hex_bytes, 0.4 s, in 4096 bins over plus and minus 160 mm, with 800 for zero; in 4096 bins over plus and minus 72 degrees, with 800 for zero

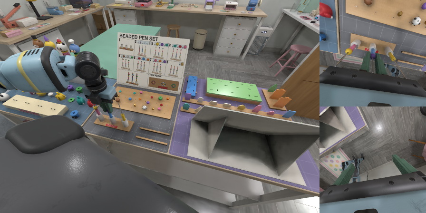R 541 162 -74, 0 100 0, 87 0 -50, 110. L -226 418 358, -1 100 -1, 97 0 -25, 15. Base. Head 30 48. Camera 514, 0 74 67, 100 0 0

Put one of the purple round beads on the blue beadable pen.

8008008008008008000007FE7FF811800800800BBF800800800800800
